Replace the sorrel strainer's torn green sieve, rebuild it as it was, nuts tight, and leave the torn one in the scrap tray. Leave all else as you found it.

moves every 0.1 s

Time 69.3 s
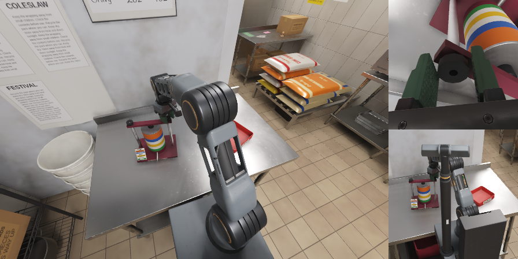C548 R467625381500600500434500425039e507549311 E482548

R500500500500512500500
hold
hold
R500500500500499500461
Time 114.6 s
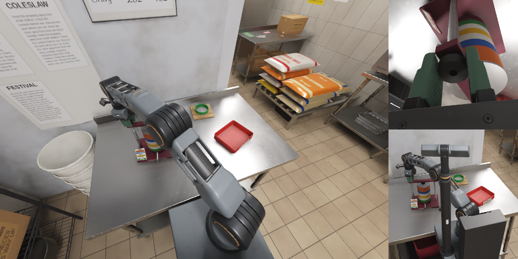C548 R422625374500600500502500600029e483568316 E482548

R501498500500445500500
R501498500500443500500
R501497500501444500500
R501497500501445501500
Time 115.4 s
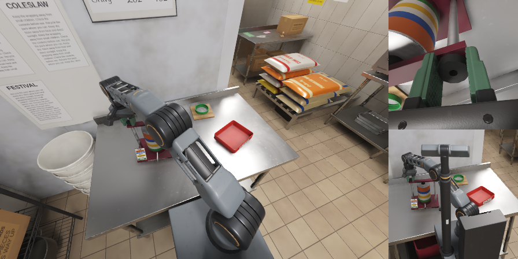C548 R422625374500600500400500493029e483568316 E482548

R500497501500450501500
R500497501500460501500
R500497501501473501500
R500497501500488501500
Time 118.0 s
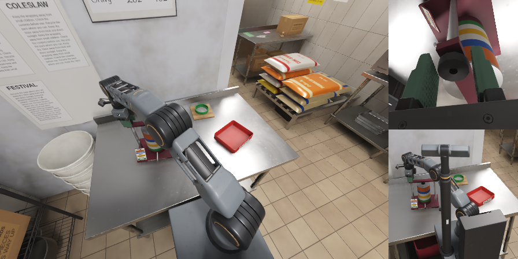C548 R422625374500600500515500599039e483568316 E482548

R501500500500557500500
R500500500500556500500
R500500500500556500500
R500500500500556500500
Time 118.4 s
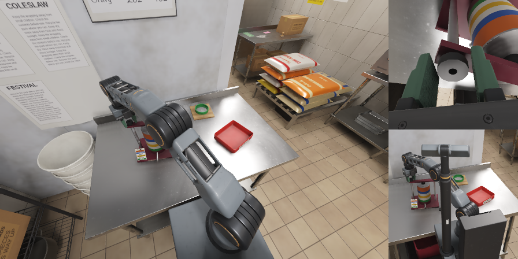C548 R422625374500600500583500555039e483568316 E482548

R500500500500556500500
R500500500499555500500
R500500500499555500500
R500500500500556500500
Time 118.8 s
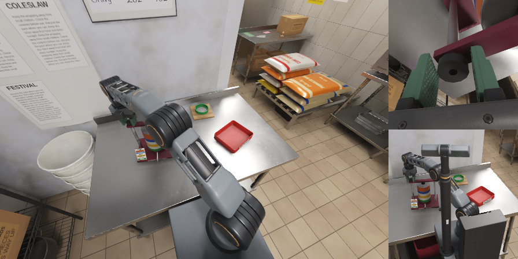C548 R422625374500600500597500476039e483568316 E482548

R500500500500556500500
R500500500500555500500
R501500501500555500500
R500500500500555500500
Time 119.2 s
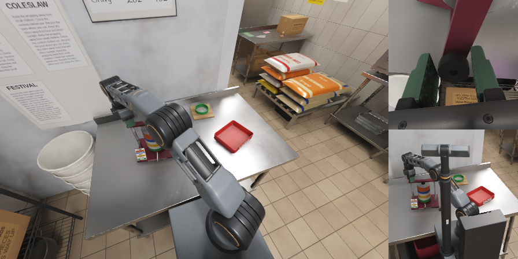C548 R422625374500600500549500413039e483568316 E482548

R500500500500556500500
R500500500500556500500
R500500500500553500500
R500500500500545500500
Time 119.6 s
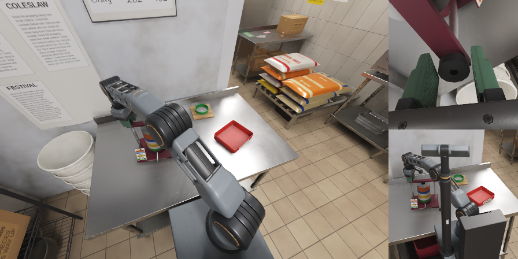C548 R422625374500600500471500404039e482568316 E482548

R500500500500535500500
R500500500500519500500
hold
hold
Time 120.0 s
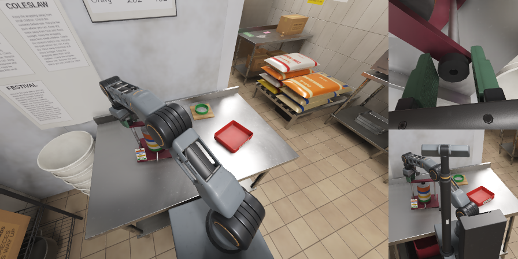C548 R422625374500600500449500414039e482568316 E482548

R500500500500500500461
hold
hold
hold
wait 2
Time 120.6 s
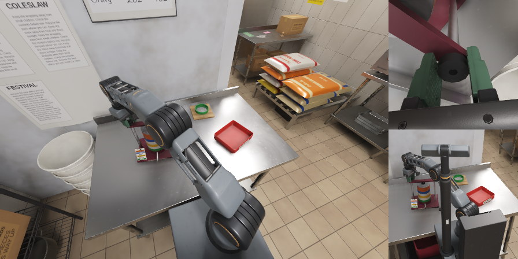C548 R422625374500600500449500414031e482568316 E482548

R501500500500497500500
R501500500500487500500
R501500500500474500500
R501500500500461500500
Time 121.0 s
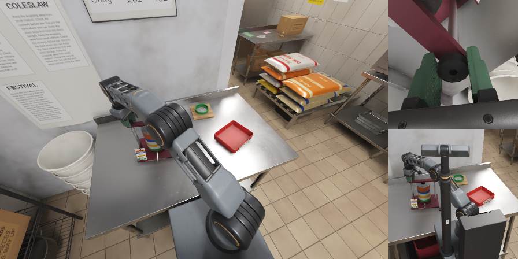C548 R422625374500600500474500403031e483568316 E482548

R501499500500450500500
R501499500500445500500
R501499500500445500500
R501499500500445500500
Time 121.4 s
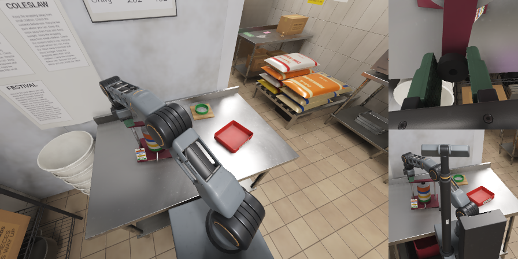C548 R422625374500600500552500415031e483568316 E482548

R501499500500445500500
R501499500500445500500
R501499500500444500500
R501499500500444500500
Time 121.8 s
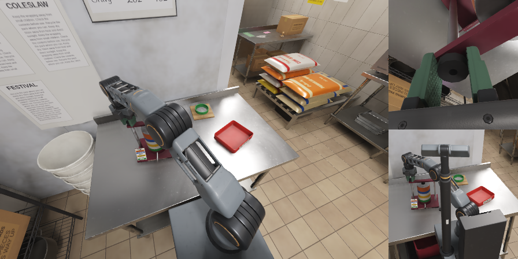C548 R422625374500600500598500480031e483568316 E482548

R500499501500445500500
R500499501500444500500
R500499501500445501500
R500498501500444501500
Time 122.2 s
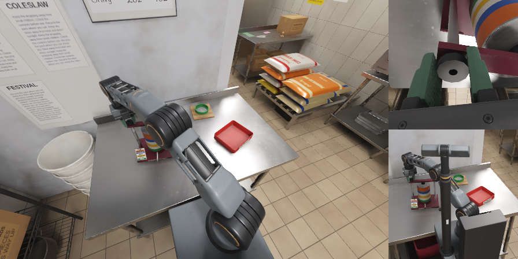C548 R422625374501600500581500558031e483568316 E482548

R500498500500444501500
R500498500500445501500
R500498500500445501500
R500498500500444501500
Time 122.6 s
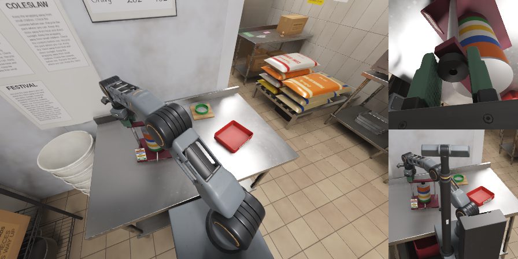C548 R422625374500600500512500599031e483568316 E482548

R500498500500444501500
R500498500500445500500
R500498500500445500500
R500498500500444501500
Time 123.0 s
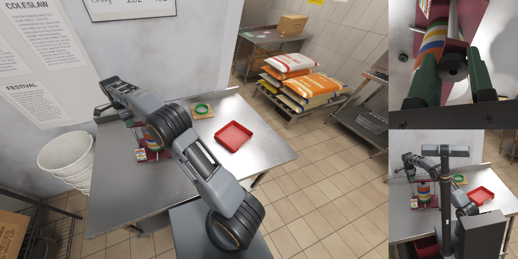C548 R422625374500600500435500576031e483568316 E482548

R500498500500445500500
R500497500500444500500
R500497500500444501500
R501497500500444500500
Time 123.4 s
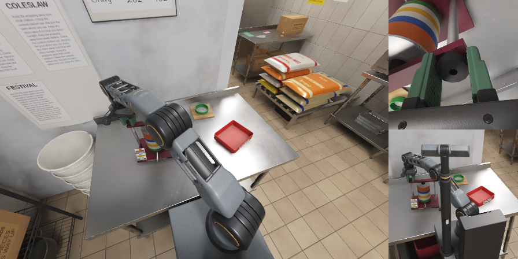C548 R422625374500600500400500504031e483568316 E482548

R501497500500447500500
R501497500500455501500
R501497500500466500500
R501497500500481500500
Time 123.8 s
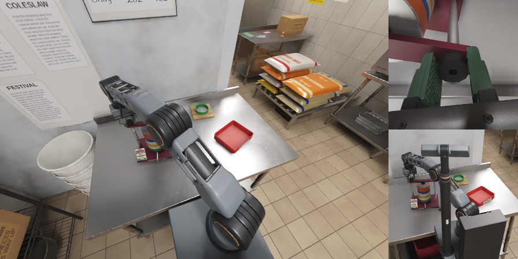C548 R422625374501600500415500447031e483568316 E482548

R501497500500494501500
hold
hold
R500497500500500500510
R500497500500500500508
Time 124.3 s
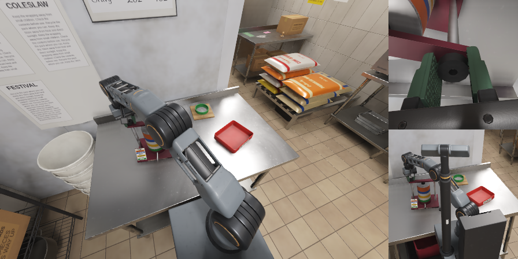C548 R422625374501600500417500445031e483568316 E482548

hold
hold
hold
R501502500500500500500
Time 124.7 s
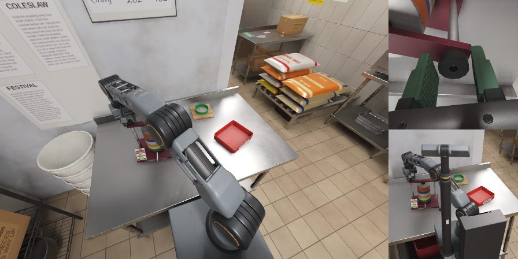C548 R421624374500600500417500445039e482568316 E482548

R501501500500502500500
R500500500500512500500
R500500500500525500500
R500501500500539500500
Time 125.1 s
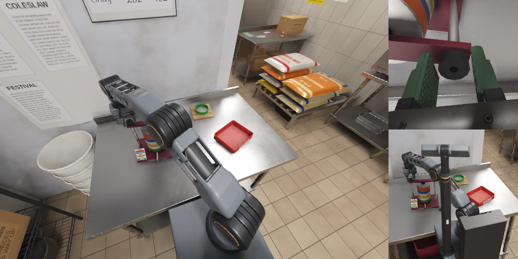C548 R422624374500600500408500461039e483568316 E482548

R500500500500549500500
R500500499500554500500
R500501499500554500500
R500500500500555500500
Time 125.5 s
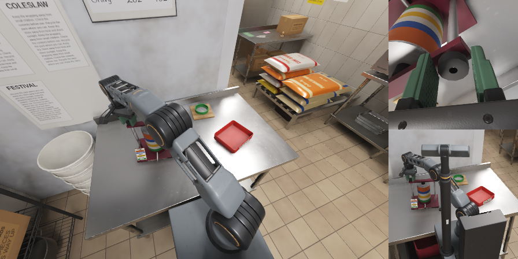C548 R422624374500600500403500526039e483568315 E482548

R500500500499555500500
R500500500499555500500
R501500500500555500500
R501500500500555500500
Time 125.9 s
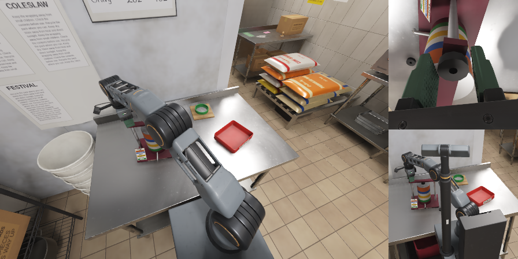C548 R422624374500600500453500588039e483568316 E482548

R500500500500555500500
R500501500500554500500
R500501500500554500500
R500500500499554500500
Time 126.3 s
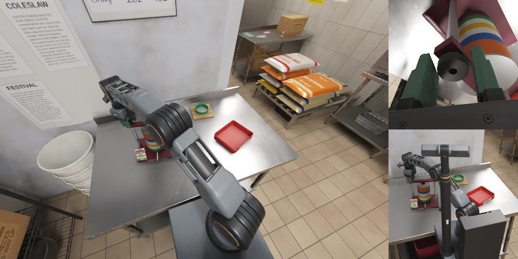C548 R422624374500600500541500591039e483568315 E482548

R500500500499554500500
R500500500500555500500
R500500500500555500500
R500500500500554500500
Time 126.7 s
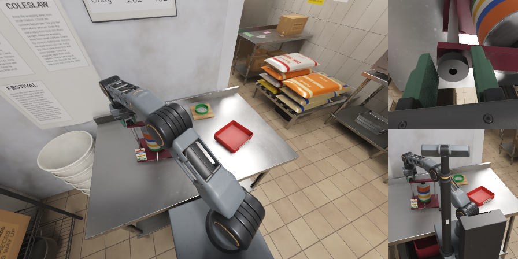C548 R422624374500600500594500533039e483568316 E482548

R500500501500555500500
R500500500500555500500
R501500500500554500500
R500500500500555500500
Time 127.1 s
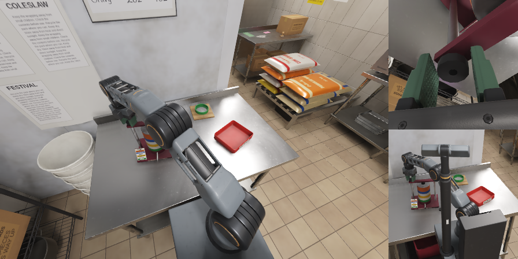C548 R422625374500600500589500454039e483568316 E482548

R500500500500555500500
R500500500500555500500
R500500500500553501500
R500500500500545501500
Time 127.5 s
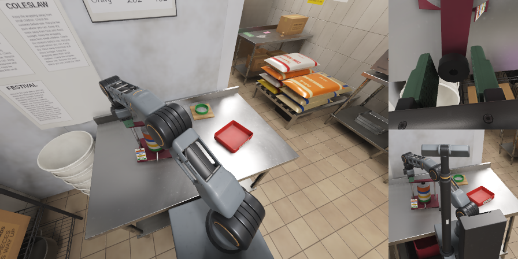C548 R422625374500600500528500404039e483568316 E482548

R501500500500533500500
R500500500500519500500
R500500500
hold
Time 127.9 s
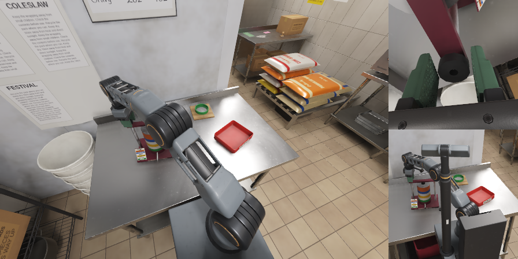C548 R422625374500600500497500400039e483568315 E482548

R500500500499500500461
R500500500
hold
hold
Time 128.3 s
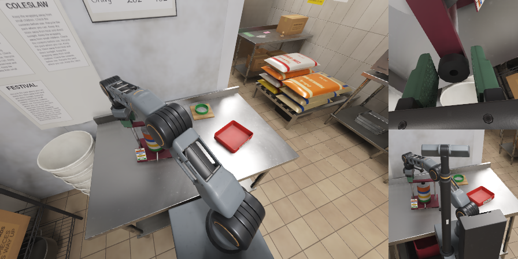C548 R422625374500600500497500400039e483568316 E482548

hold
hold
R500500500501498500500
R500500500501488500500
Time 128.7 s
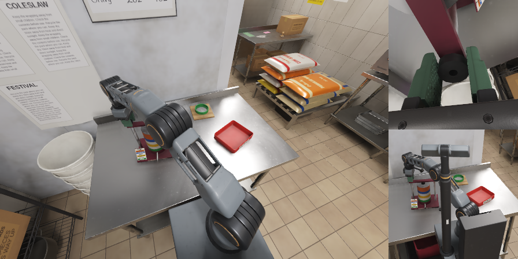C548 R422625374500600500498500400030e483568316 E482548

R500499500500476500500
R500499500500463500500
R500499500501454500500
R500499500501450500500
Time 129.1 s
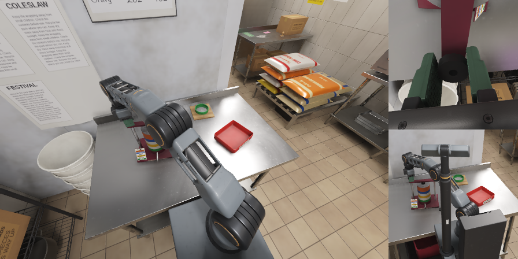C548 R422625374500600500547500412030e483568316 E482548

R500499500501449500500
R500499500501448500500
R500499500501448500500
R500499500500448500500
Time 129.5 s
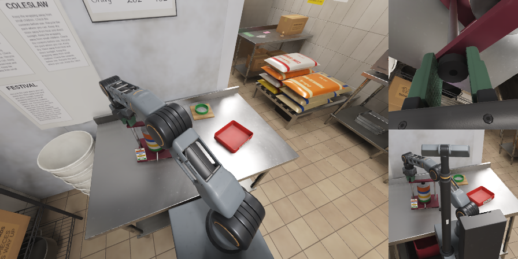C548 R422625374500600500595500468030e483568316 E482548

R500498500500449500500
R500498500500448501500
R501498500500448501500
R501498500500449500500
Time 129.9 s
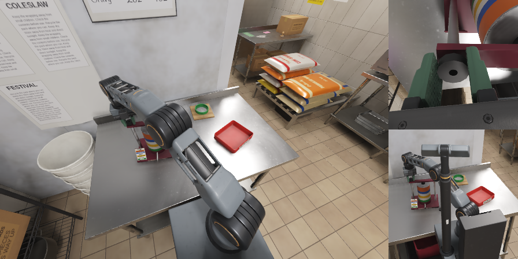C548 R422625374500600500590500543030e483568316 E482548

R501498500500449500500
R501498500500448501500
R501498500500448501500
R501498500500449500500
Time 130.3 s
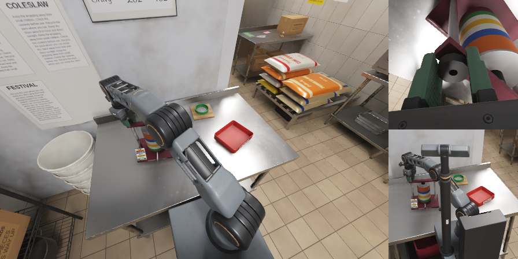C548 R422625374500600500536500593030e483568316 E482548

R501497500500449500500
R501497500500449500500
R501497500500449500500
R501497500500458501500
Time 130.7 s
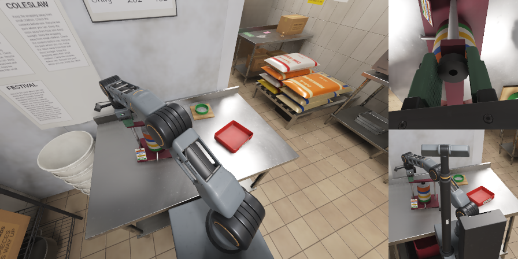C548 R422624374501600500461500592030e483568316 E482548

R501497500500469501500
R500500500500483500500
hold
hold
